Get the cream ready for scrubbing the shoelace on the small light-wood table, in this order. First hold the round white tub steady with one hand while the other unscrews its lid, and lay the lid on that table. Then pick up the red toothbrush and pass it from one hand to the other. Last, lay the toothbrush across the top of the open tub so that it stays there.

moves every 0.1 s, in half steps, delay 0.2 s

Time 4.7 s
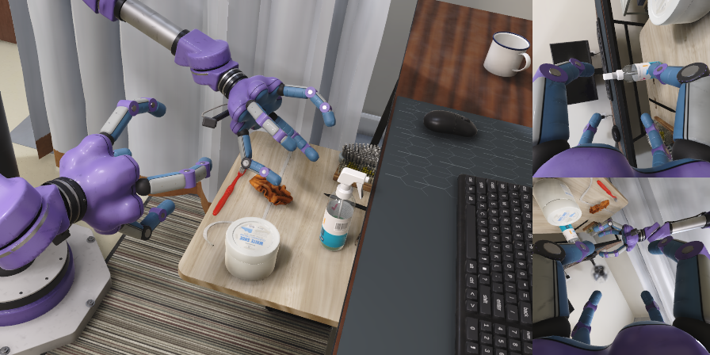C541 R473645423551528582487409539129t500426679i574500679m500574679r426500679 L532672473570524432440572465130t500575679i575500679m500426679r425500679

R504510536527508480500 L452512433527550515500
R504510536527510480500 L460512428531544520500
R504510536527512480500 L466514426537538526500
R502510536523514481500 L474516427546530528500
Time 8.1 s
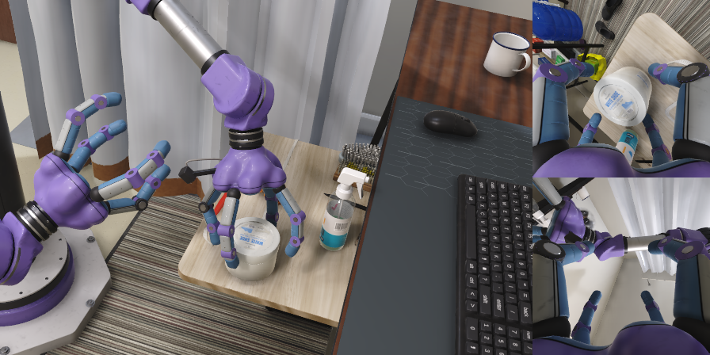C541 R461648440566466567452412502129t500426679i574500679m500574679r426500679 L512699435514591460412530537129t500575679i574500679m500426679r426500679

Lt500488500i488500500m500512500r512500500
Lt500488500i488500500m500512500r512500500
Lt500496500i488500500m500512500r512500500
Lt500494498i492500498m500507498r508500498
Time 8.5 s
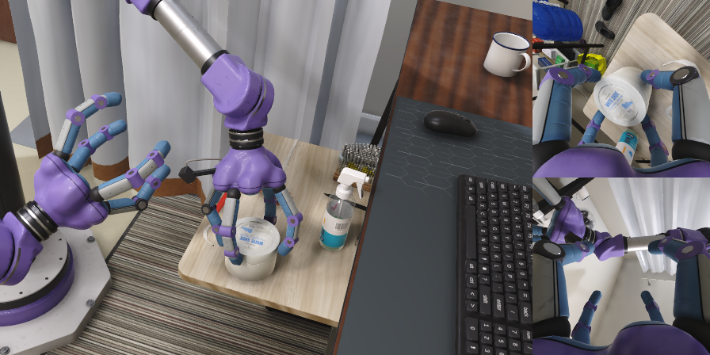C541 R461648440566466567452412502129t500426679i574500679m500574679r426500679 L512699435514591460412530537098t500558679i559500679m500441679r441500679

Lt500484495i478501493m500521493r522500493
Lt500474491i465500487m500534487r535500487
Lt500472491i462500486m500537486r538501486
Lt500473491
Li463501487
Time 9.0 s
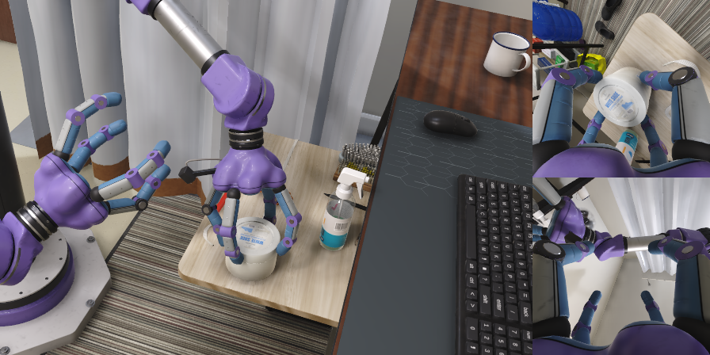C541 R461648440566466567452412502129t500426679i574500679m500574679r426500679 L512699435514591460412530537093t500557679i557500679m500444678r443499679

Lr538501486
Lm501535487
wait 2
L500494500
L500486500500502500500
L502468502500508500500
L502450506498514502500
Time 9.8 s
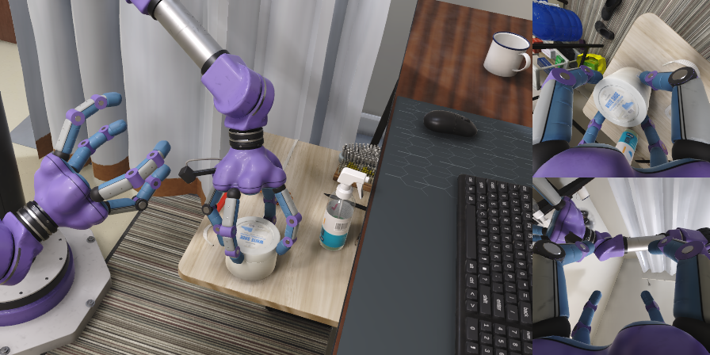C541 R461648440566466567452412502129t500426679i574500679m500574679r426500679 L512698435514591460412530537092t500556679i557500678m499445678r443500679

L503426516493514512500
L506412528485510523500
L508408542478504533500
L507414550472498540500
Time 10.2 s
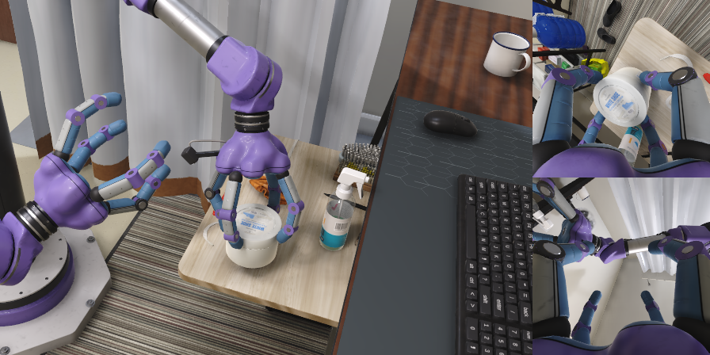C541 R461648440566466567452412502129t500426679i574500679m500574679r426500679 L512691436510591459414529543092t500557679i557500678m499445678r443500679

L503420558464496540500
L497424562458494536500
R508500504 L487428563456492536500i463502487m502535488r538502486
R518500507 L475426559454490539500
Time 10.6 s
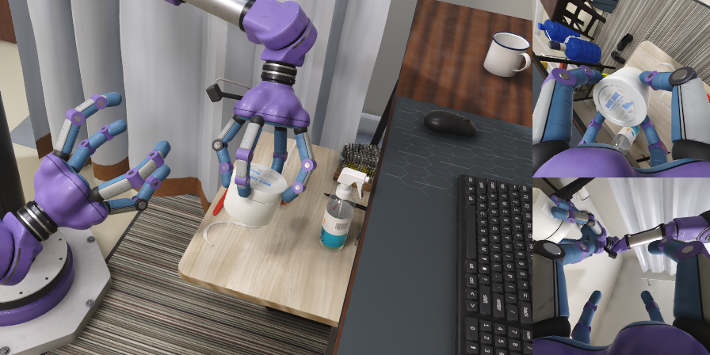C541 R461648440566466567452412502129t500426679i574500679m500574679r426500679 L512670446487580441409514539092t500556679i557500678m499445678r443500679

R535498512 L463428554454490545500
R547496515 L452430547457490550500
R553496519 L448434535463492556500
R551496517 L445440525469496556500
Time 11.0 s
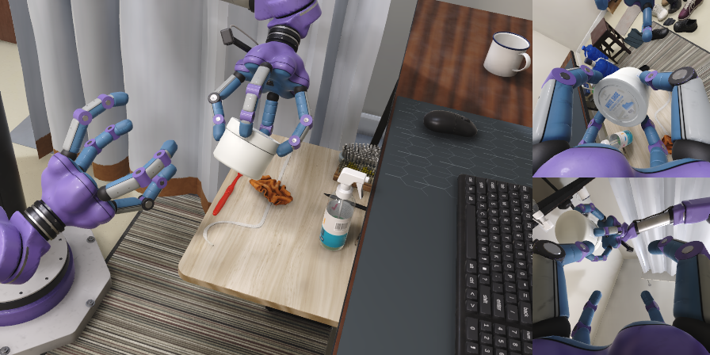C541 R465648441566466567452412502129t500426679i574500679m500574679r426500679 L506654457475553419404500529092t500557679i557500678m500445678r443500679

R541496514 L455452517476502543500
R527500509 L468468508483506527500
R512502505 L484482503491506513500
L494494500496504506500
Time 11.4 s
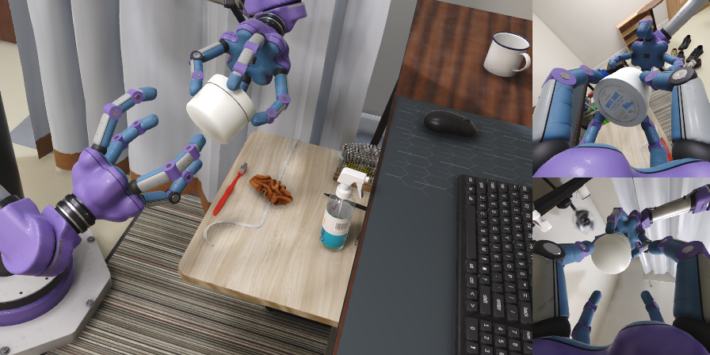C541 R475647444566465567452413502129t500426679i574500679m500574679r426500679 L495641462466524409408473528092t500557679i557500678m500445678r443500679

hold
hold
R502498504 Lr538503486
R509494510
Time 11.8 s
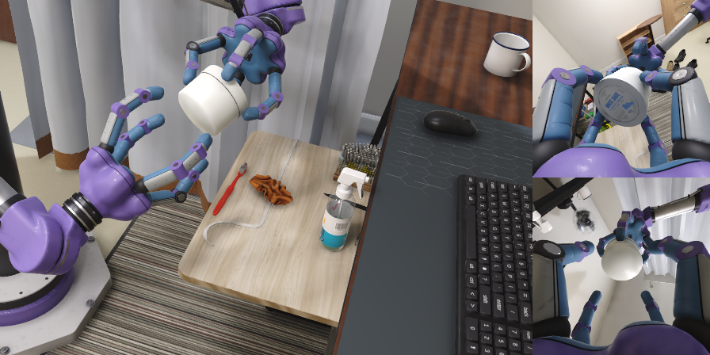C541 R477647445566465567452412502129t500426679i574500679m500574679r426500679 L493639462462518409410469531092t500557679i557500678m500445678r443500679

R519490519
R527486527
R530484530
R530484528 L500498502
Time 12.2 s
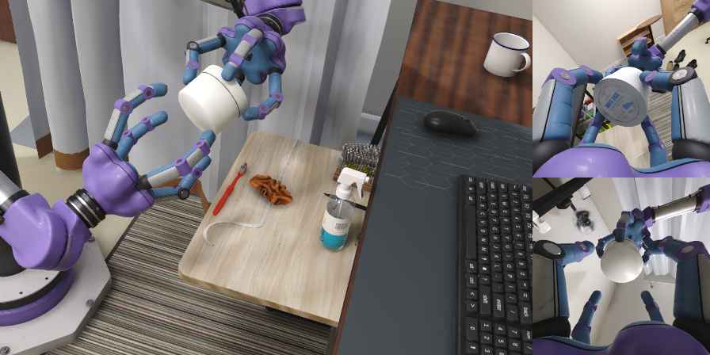C541 R479646447566466567452412502129t500426679i574500679m500574679r426500679 L493639462462518409410469532092t500557679i557500678m500445678r443500679

R521490521
R515494513
R506498508
hold
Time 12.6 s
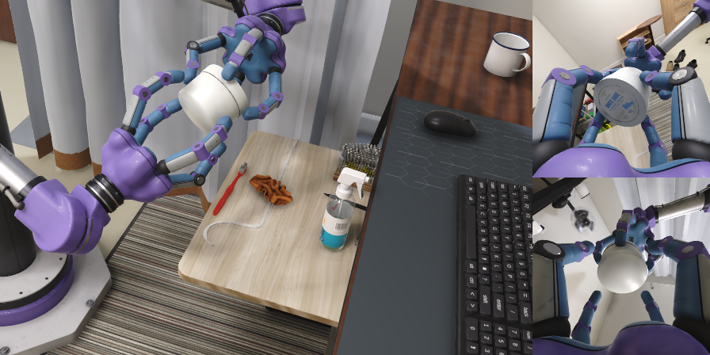C541 R484643453566465567452412502129t500426679i574500679m500574679r426500679 L493639463462518409410469532092t500557679i557500678m500445678r443500679

hold
Lr538504486
hold
Rt500512500i488500500m500488500r512500500
hold
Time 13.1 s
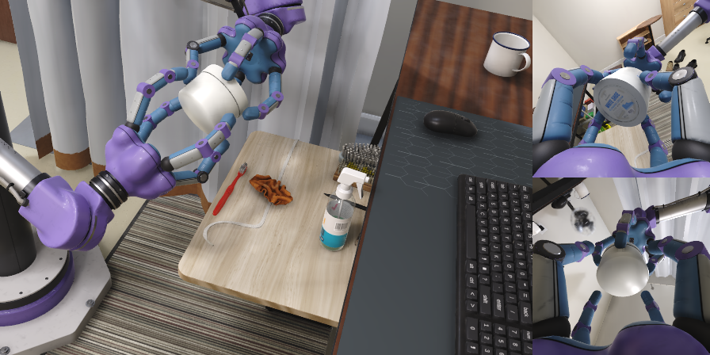C541 R485643454566466567452412502129t500426679i574500679m500574679r426500679 L493639463462518409410469532092t500557679i557500678m499445678r443500679

Rt500512500i488500500m500488500r512500500
Rt500512500i488500500m500488500r512500500
Rt500512500i488500500m500488500r512500500
Rt500512500i488500500m500488500r512500500
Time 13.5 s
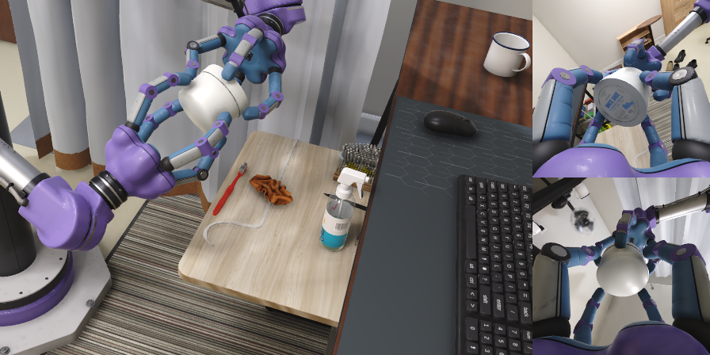C541 R485643454566466567452412502104t500439679i562500679m500562679r438500679 L493639463462518409410469532092t500557679i557500678m499445678r443500679

Rt500505500i501500500m500494500r506500500
Rt500505498i493500498m500493498r506500498
Rt500515495i478500493m500479493r520500493
Rt500524491i464500487m500465487r533500487
Rt500527490i461500485m500462485r537500485 L500500500i464502487m503534488r538505485
Rr536500485
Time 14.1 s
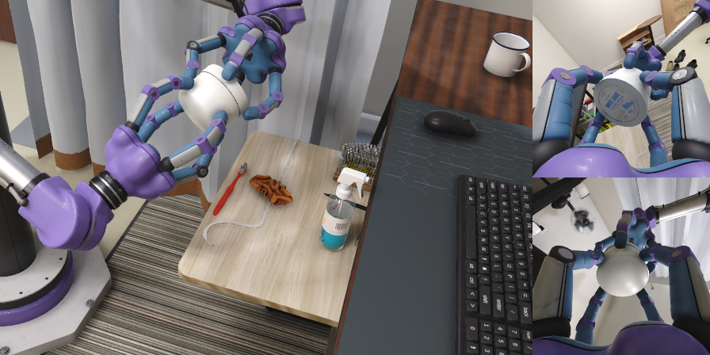C541 R485643454566466567452412502086t500448679i555500678m500554679r448500678 L493639463462518409410469532092t500557679i557500678m499445678r443500679

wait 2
Lt500486496i481501495m501518496r520502495
Lt500499500i499500500m500501500r500500501
Lt500502500i502500500m500498500r498500500
Lt500504500i504500500m500496500r496500500
Lt500510500i510500500m501490500r491500499
Lt500517500i517500500m501480500r482500499
Lt500512500i513500500m500485500r487500500
Lm500492500r493500500
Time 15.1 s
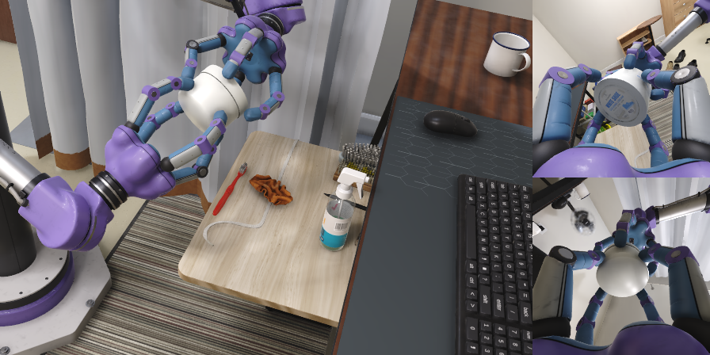C541 R485643454566466567452412502086t500449679i554500678m500554678r449500678 L493639463462518409410469532104t500563679i562500679m500439678r437500679

hold
hold
Ri462501486m502463486r536499486
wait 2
L504498504
L509496512
L519492523500500498500
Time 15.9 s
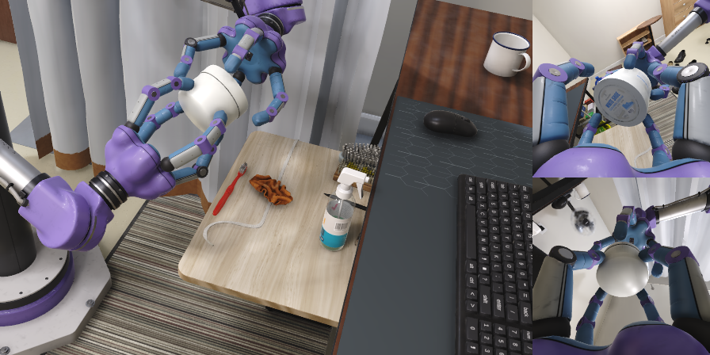C541 R485643454566466567452412502086t500449679i554500678m500554678r449500678 L493639463462518409410469532130t500575679i575500679m500425679r425500679

L530486534500500494500
L540480544495502476500
L543480548490504457500
L530484532481506441500
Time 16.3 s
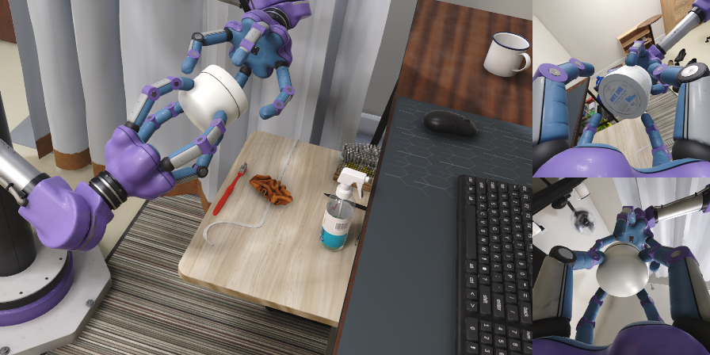C541 R485643454566466567452412502086t500449679i554500678m500554678r449500678 L497637467462519409410471532130t500575679i575500679m500425679r425500679

L515490513472510433500
L504498500466512432500
L500502496462514432500
L498504494462516432500
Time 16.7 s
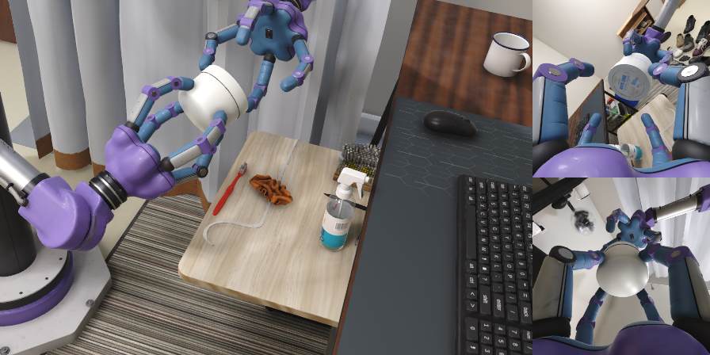C541 R485643454566466567452412502086t500449679i554500678m500554678r449500678 L503634474466521408408511537130t500575679i575500679m500425679r425500679

L498504494464518432500
L498504496464518430500
L500504498464518430500
Ri462502486m502463485r535498486 L500504500464518430500
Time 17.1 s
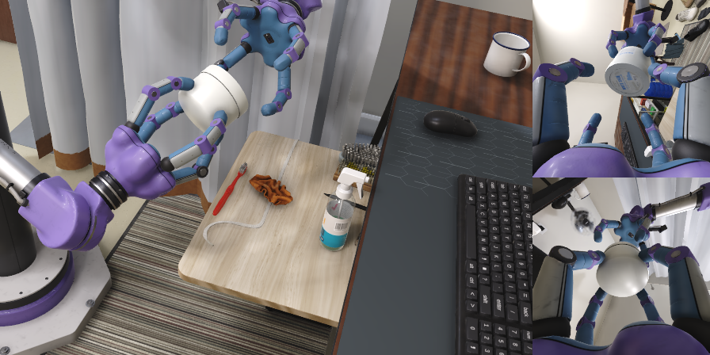C541 R485643454566466567452412502086t500449679i554500678m500554678r449500678 L503634473464514408431563537130t500575679i575500679m500425679r425500679

L502502500464518428500
L502502500464516428500
L502502500464516428500
L500502500464516428500
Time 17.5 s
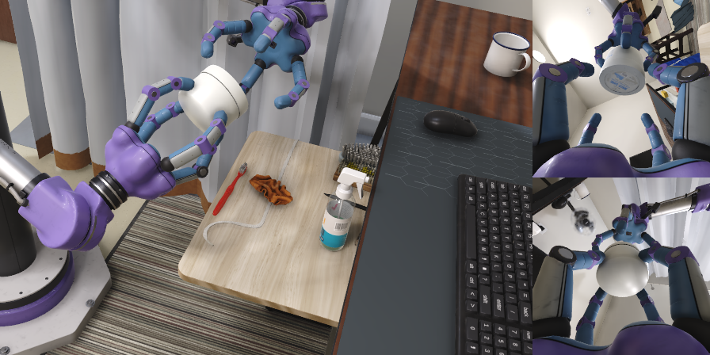C541 R485643454566466567452412502086t500449679i554500678m500554678r449500678 L503635473458510410477595521130t500575679i575500679m500425679r425500679

L500500500462518428500
L502500500462518430500
L502498500460518430500
L500498498460518428500
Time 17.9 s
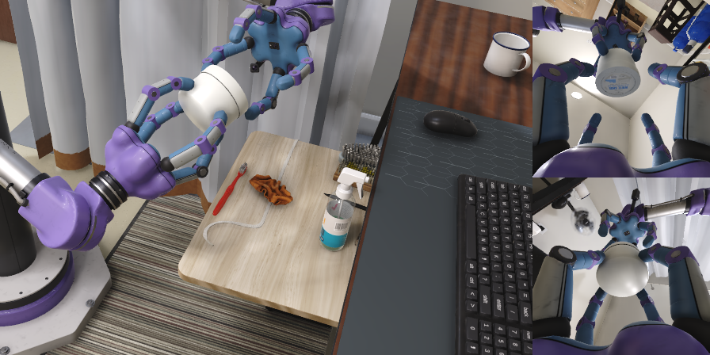C541 R485643454566466567452412502086t500449679i554500678m500554678r449500678 L503635473452510413530595494130t500575679i575500679m500425679r425500679

L500498498460518428500
L500500496460520430500
L502498496460522430500
L500496494462524428500
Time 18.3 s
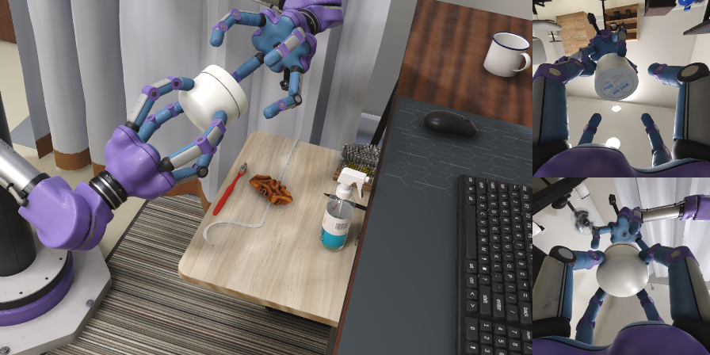C541 R485643454566466567452412502086t500449679i554500678m500554678r449500678 L503635473447511416566568467130t500575679i575500679m500425679r425500679

L500496494462528428500
L500496494466532432500
L500498494473534437500
L500498496481530451500
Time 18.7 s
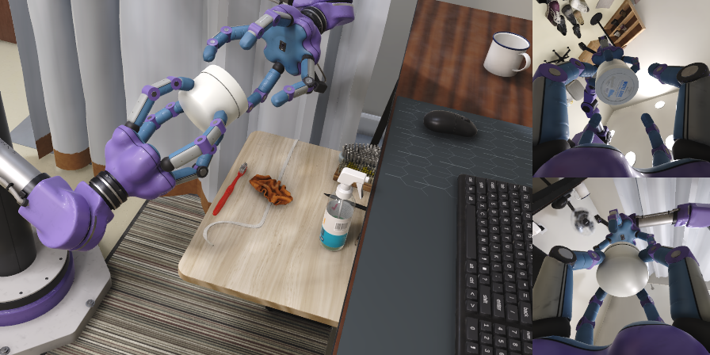C541 R485643454566466567452412502086t500449679i554500678m500554678r449500678 L503635472439518423579508439130t500575679i575500679m500425679r425500679

L502498498490522468500
L502498500497510484500
hold
hold
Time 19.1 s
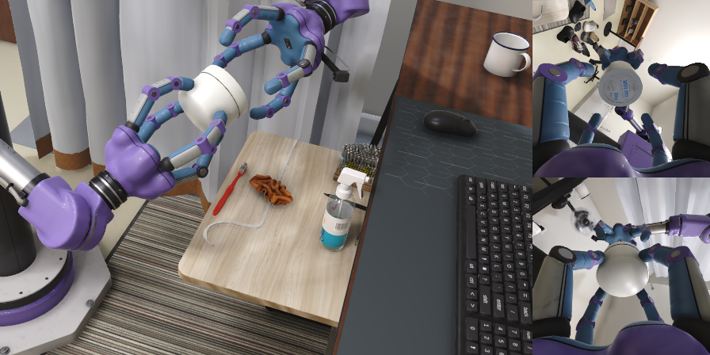C541 R485643454566466567452412502086t500448679i554500678m500554678r449500678 L503635471433530433561471426130t500575679i575500679m500425679r425500679

hold
L496502496
L492504492
L483506485500498500500
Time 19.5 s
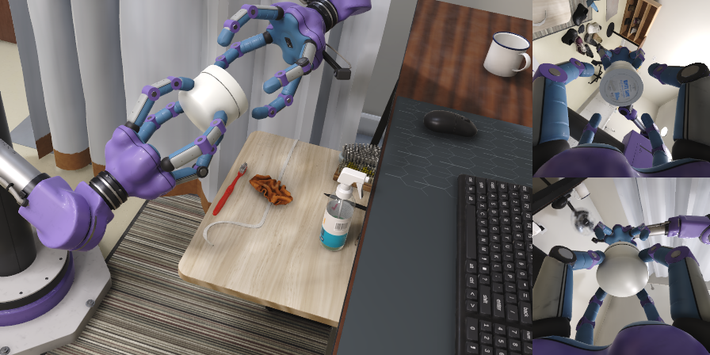C541 R485643454566466567452412502086t500449679i554500678m500554678r449500678 L503635471433532433560470426130t500575679i575500679m500425679r425500679

L477508481500496500500
L473512477502496500500
L475510477
L481508483500498500500
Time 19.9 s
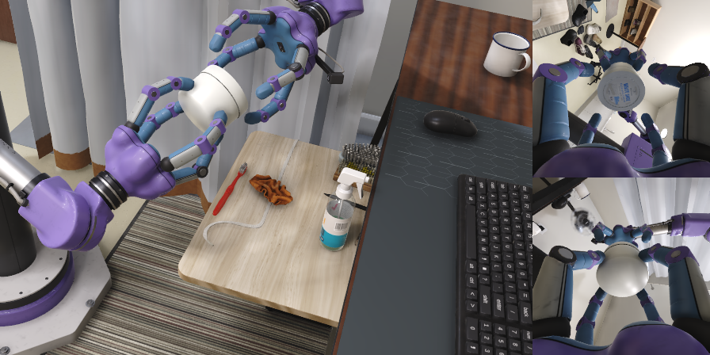C541 R485643454566466567452412502086t500449679i554500678m500554678r449500678 L499636468434532432561470426130t500575679i575500679m500425679r425500679

Ri462503486m503463486 L489504489
L494504496
L498500498
L500500500
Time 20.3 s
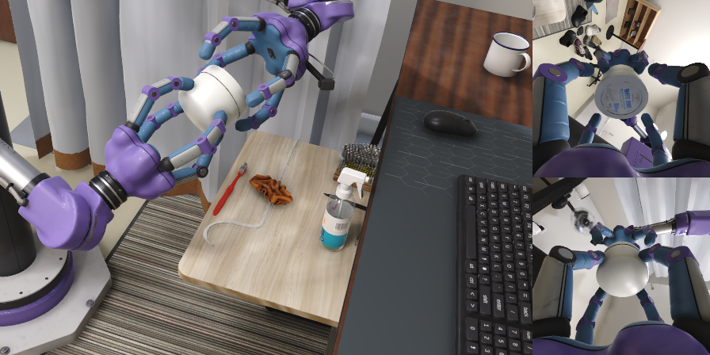C541 R485643454566466567452412502086t500449679i554500678m500554678r449500678 L496638465435532432562471427130t500575679i575500679m500425679r425500679

hold
hold
Lt500488500i488500500m500512500r512500500
hold
Lt500488500i488500500m500512500r512500500
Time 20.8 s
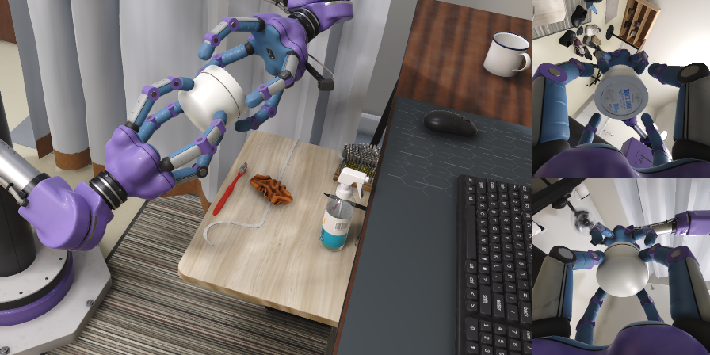C541 R485643454566466567452412502086t500449679i554500678m500554678r449500678 L495638465435532432562470427129t500574679i574500679m500425679r425500679

Lt500488500i488500500m500512500r512500500
Lt500488500i488500500m500512500r512500500
Lt500488500i488500500m500512500r512500500
Lt500495498i495500499m500506499r505500499
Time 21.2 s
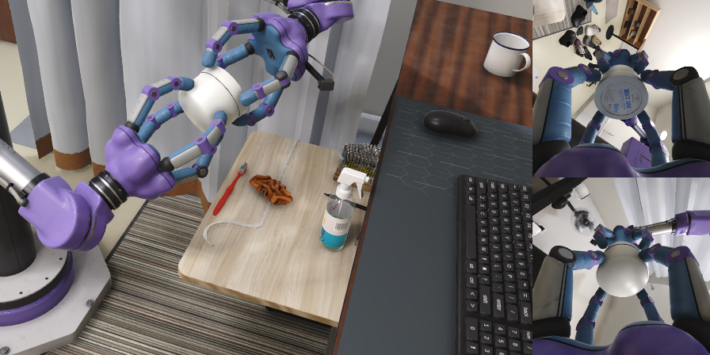C541 R485643454566466567452412502086t500449679i555500678m500554678r449500678 L495638465435532432562470427097t500557679i559500679m500441679r441500679

Lt500485495i481500494m500521494r518500494
R500498500500500500500 Lt500476491i468500488m500534487r532500488
Lt500472490i464500486m500538485r536500486
Lm500537486r535500487
hold
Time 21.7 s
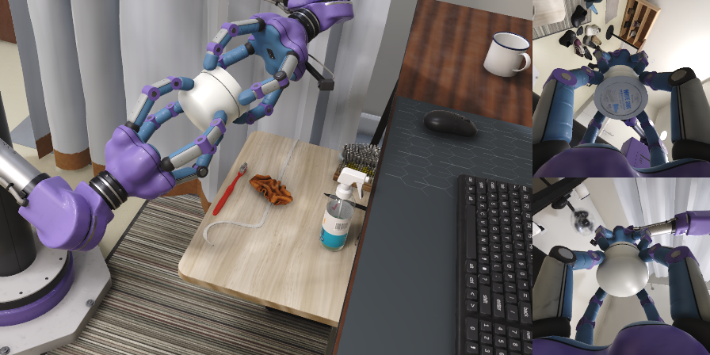C541 R485643454566466567452412502086t500449679i555500678m500554678r449500678 L495638465435532432562470427092t500555679i555500679m500444679r445500679

Lt500474491
Li465501487
hold
L500500500502500502500
L500500500508496508500
L500500502517492517500
L500500502526488529500
Ri462501485m506463485r535500486 L502502502536482538500
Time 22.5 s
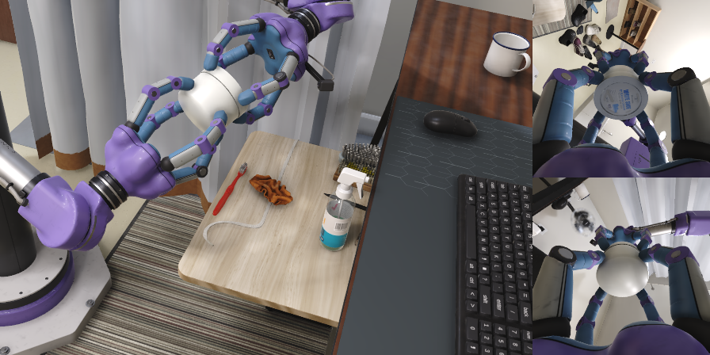C541 R485643454566466567453412502086t500448679i554500678m499554678r449500678 L495638465434532432563473427091t500555679i555500678m501444679r446500678

L502502502549478549500i463497487m494537486r532503488
Ri463498485m509463485r536502486 L500502504557474559500
L500500504564470567500
Ri464499486m508462485 L500500504568468570500
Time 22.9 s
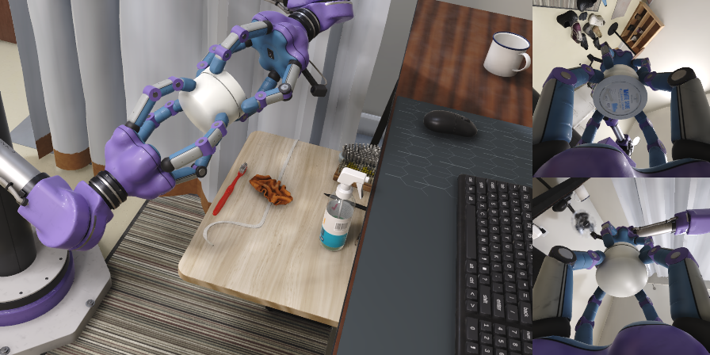C541 R485644454566466567454411501086t500448679i553503678m496554678r447498678 L495638464435532431572499431091t500555679i556503678m505444679r448498678

L500500502568468570500
L500500500566470570500
L500498502564470569500
L500498502564470569500
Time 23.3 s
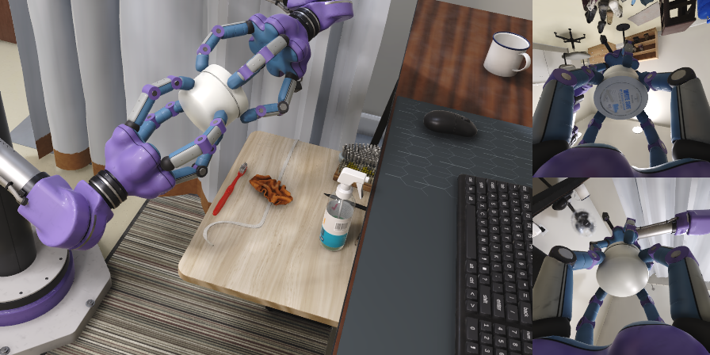C541 R485643454566466567453412502086t500449678i554500678m500554678r449500678 L496638465435533431568565467091t500555679i555500678m500444679r446500678

R500500500 L500498502564470569500
L500498500562470569500
Ri463502486m504462485 L500498500562470569500
L500498500562468569500
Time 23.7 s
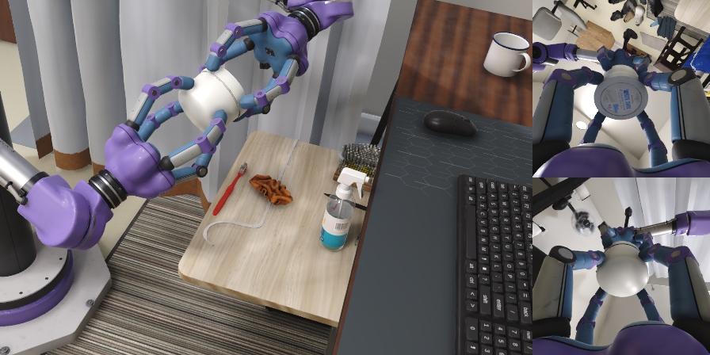C541 R485643454566467567453412503086t500449678i555500678m501554678r449501678 L496638465435533432530594517091t500555679i555499678m500444679r446500678

L500498500562468569500
L500498500562468569500
L502498500562468569500
L502498500560468569500i465501487m499537486r534500487
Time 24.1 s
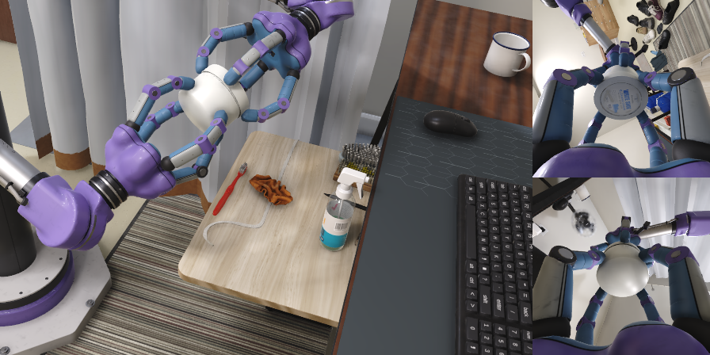C541 R485643454566467567453412503086t500449678i554500678m500554679r449501678 L496638465435534432478577560091t500555679i555499678m500444679r446500678

L500498500560468569500
L500498502562466567500
L500498500562466567500
L502500500562466569500
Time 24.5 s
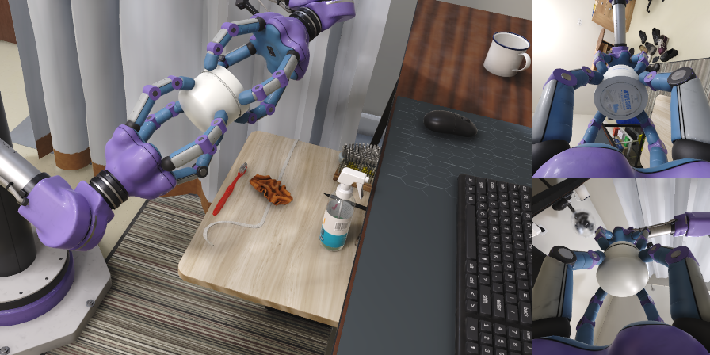C541 R485643454566467567453412503086t500449678i554500678m500554678r449500678 L496638465434533433437524574091t500555679i555500678m500444679r446500678

L502500500562466569500
Ri462502486r534499487 L502498502562466567500
L502498502562466565500
L502500500562466567500
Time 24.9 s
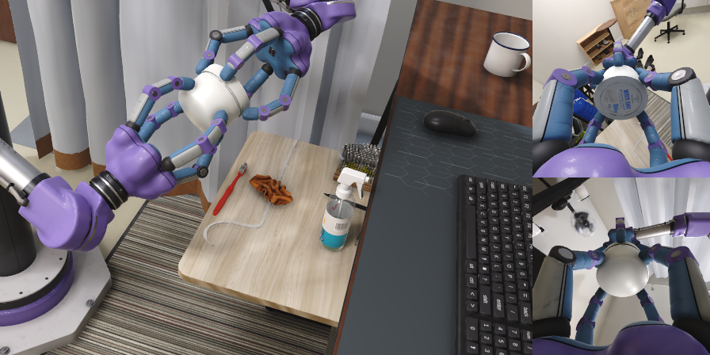C541 R485643454566467568453412502086t500449678i554500678m500554678r449500678 L496638465434533433426458553091t500555679i555500678m500444679r446500678

L502500500560466563500
L502500502553470555500
L502500502542476544500
L502500500530484530500
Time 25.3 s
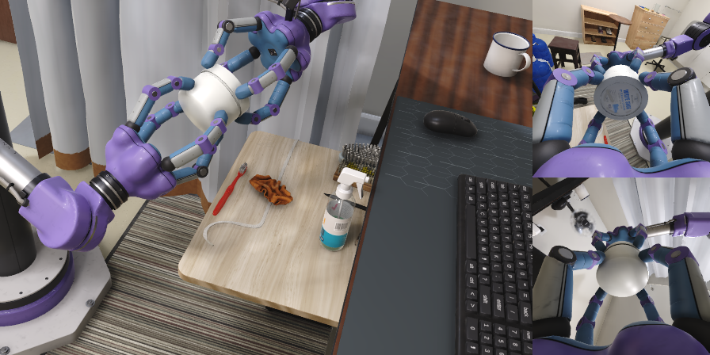C541 R485643454566466567453412502086t500449678i554500678m500554678r449500679 L496638465434532433450414508091t500555679i555500678m500444679r446500678

L500502500517490517500i465502487m500537486r534499488
L500500502506494508500
L502500504502498502500
L504498506
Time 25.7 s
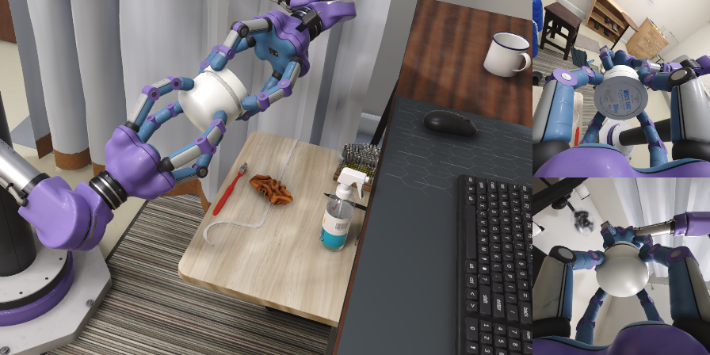C541 R485643454566466567452412502086t500449678i554500678m500554678r449500678 L496637465434532432472406483091t500555679i555499678m500444679r446500678

L506496506
L506498508
L506498508
hold
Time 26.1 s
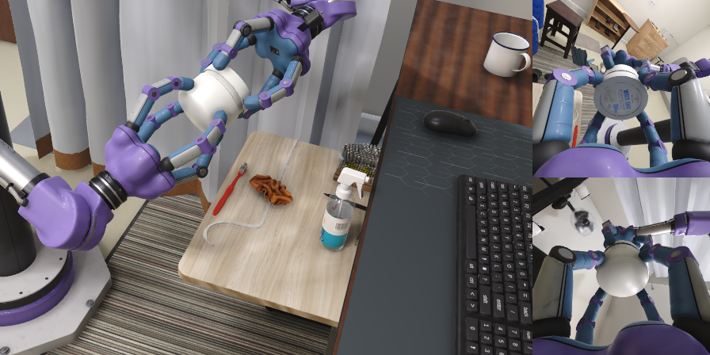C541 R485643454566466567452412502086t500449678i554500678m500554678r449500678 L497637466434532432474406481091t500555679i555500678m500444679r446500678

L502498502
hold
hold
L502498504
L506498506
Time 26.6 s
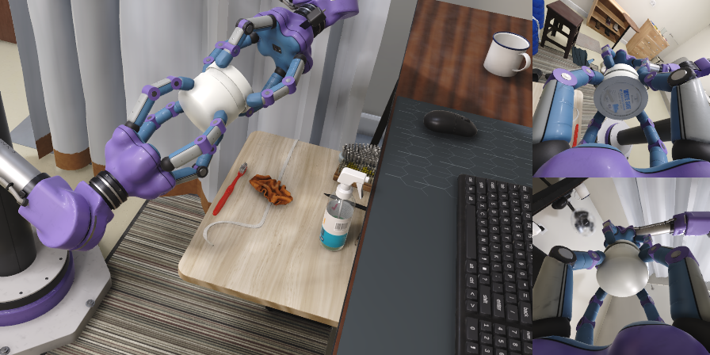C541 R485643454566466567452412502086t500449678i554500678m500554678r449500678 L498637467434532432474406481091t500555679i555500678m500444679r446500678

L513496511
L517492517
L525486527502500498500
L534488534506498496500i465503487
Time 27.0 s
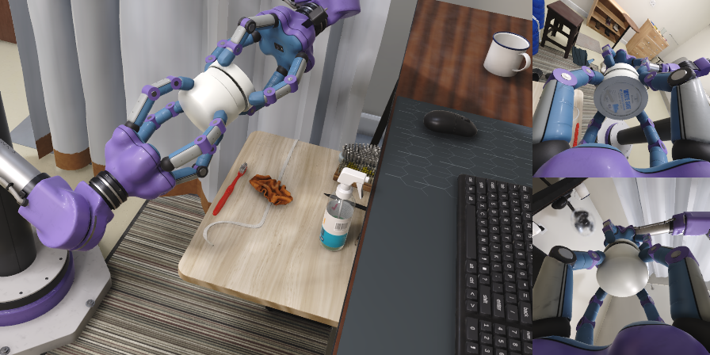C541 R485643454566466567452412502086t500449678i554500678m500554678r449500678 L499636469434532432474405481091t500555679i555500678m500444679r446500678

L541508546520492491500
L541532556535484486500
L535558558543480486500
L529576556545478485500
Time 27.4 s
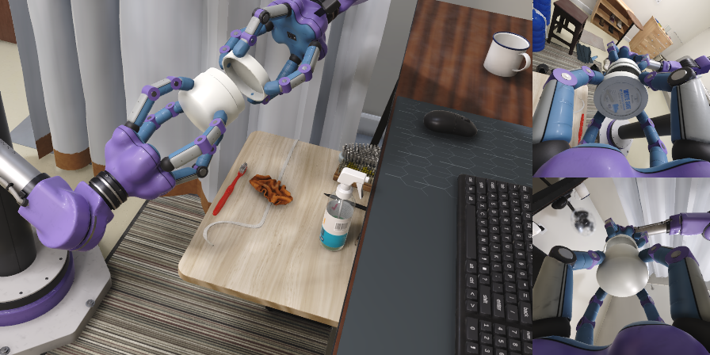C541 R485643454566466567452412502086t500449678i554500678m500554678r449500678 L506635476437539432471408474091t500555679i555500678m500444679r446500678

L523588557541478484500
Ri463503486r533498487 L521592561539480482500
L518594565537482480500
L516592567535484480500
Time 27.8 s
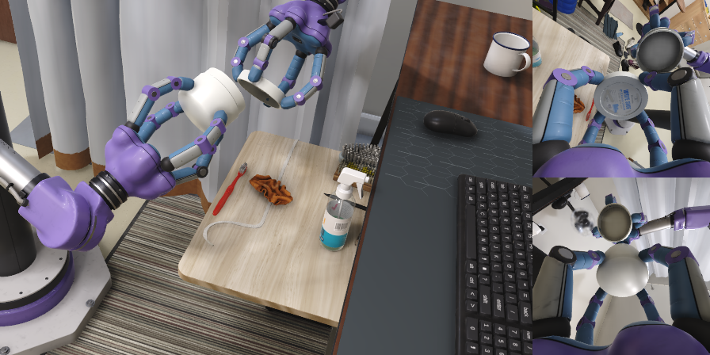C541 R485643454566466567452412502086t500449678i554500678m500554678r449500678 L513651488452564440469424443091t500555679i555500678m500444679r446500678

L514590571535486478500
L514588573537486478500
L512586569539486478500
L510582566541484478500
